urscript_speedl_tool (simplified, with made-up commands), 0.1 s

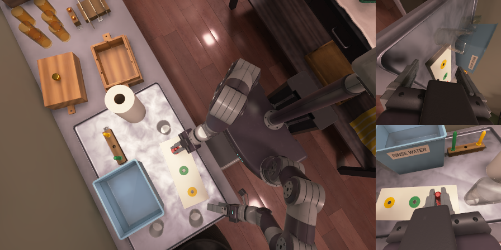R -52 994 42, -68 64 -36, -48 -3 87, 15. L 136 1049 -222, -80 60 7, -59 -80 10, 94. Base. Camera 1123, 1 99 16, 100 -1 0

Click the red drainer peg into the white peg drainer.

right: speedl(in_tool([0.000, 0.000, 0.000, 0.00, 0.00, 0.00]), a=5)
right: rq_move(255)
left: speedl(in_tool([0.000, 0.000, 0.000, 0.00, 0.00, 0.00]), a=5)
left: rq_move(0)
set_base([0.000, 0.000, 0.00])
